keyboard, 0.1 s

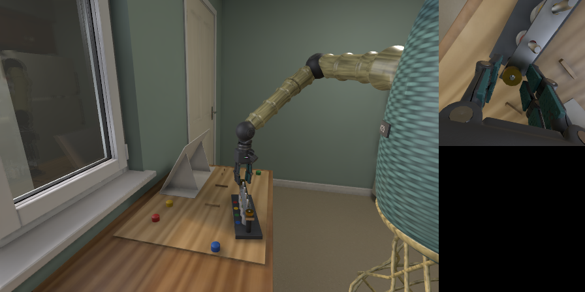R 115 439 940, -1 100 0, -97 -1 -26, 40. Base. Camera 563, 0 28 96, 100 -1 0

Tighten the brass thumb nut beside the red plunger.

> q11
